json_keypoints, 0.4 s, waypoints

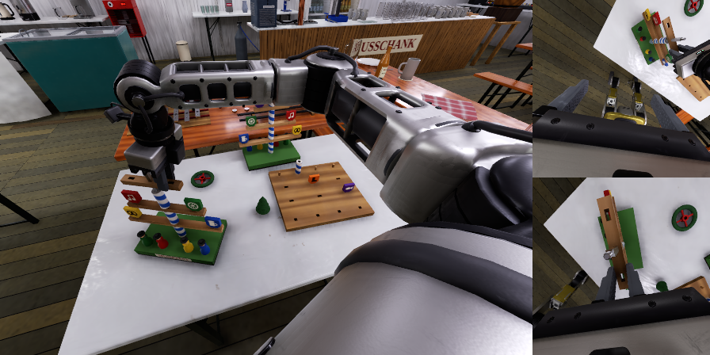R 483 -61 275, 14 14 -98, 70 -72 0, 19. L 386 120 502, 0 0 -100, 0 -100 0, 110. Base. Head -38 45. Camera 104 -50 593, 56 -43 -71, -61 -79 0
{"right": {"points": [465.8, -77.2, 393.0, 468.9, -46.6, 275.3, 496.2, -74.7, 275.3]}, "left": {"points": [385.5, 119.8, 621.7, 385.6, 54.8, 501.6, 385.4, 184.8, 501.7]}, "base": [0.0, 0.0, 0.000], "head": [-0.658, 0.787]}

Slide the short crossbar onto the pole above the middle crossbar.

{"right": {"points": [465.5, -77.3, 372.1, 475.5, -53.5, 254.5, 489.4, -67.9, 254.5]}}
